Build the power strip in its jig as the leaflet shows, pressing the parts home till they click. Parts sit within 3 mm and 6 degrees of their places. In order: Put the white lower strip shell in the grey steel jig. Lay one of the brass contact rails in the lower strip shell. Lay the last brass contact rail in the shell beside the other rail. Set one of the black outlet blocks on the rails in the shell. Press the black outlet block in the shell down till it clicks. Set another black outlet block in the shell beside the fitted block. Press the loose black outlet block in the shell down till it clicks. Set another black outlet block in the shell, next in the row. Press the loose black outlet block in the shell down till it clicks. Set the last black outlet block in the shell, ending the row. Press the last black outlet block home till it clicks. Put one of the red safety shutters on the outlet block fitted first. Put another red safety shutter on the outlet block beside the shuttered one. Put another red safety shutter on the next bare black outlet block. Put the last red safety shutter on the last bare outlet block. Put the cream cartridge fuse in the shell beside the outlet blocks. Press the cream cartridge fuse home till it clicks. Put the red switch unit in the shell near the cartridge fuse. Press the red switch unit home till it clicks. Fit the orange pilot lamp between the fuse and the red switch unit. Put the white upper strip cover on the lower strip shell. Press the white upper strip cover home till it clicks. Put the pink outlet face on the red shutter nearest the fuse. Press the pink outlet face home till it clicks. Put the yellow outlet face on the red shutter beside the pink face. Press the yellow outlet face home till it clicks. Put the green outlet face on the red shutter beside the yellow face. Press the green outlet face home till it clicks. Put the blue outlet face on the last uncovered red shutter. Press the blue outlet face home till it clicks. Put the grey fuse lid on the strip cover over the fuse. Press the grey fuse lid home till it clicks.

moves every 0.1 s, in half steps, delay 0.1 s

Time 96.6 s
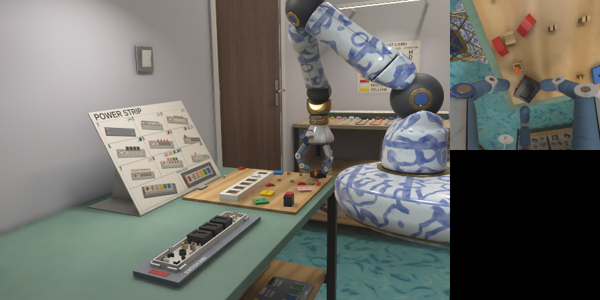C511 R573581561500600500470500595055t500464637i530518637m469518637e552464505

R500512500
hold
R500502500
hold
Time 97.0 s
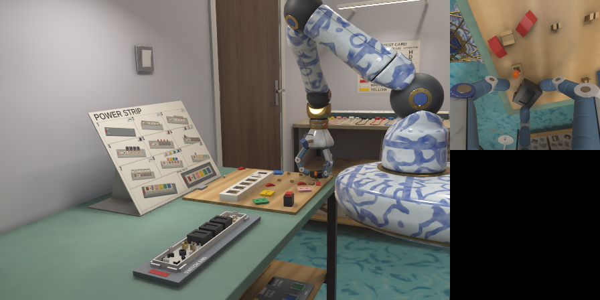C511 R573584561500600500469500595055t500464637i530518637m469518637e552466506

Rt500507496i496497496m504498496
hold
Rt500504497i496498497m504498497
Ri497498499m504498499
Ri501501500m499501500
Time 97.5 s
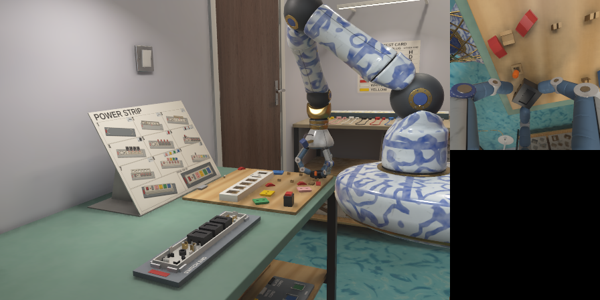C511 R573584561500600500469500595045t500471633i527515633m473516633e552466507

Rm499501500
Rt500502500
hold
Rt500506500
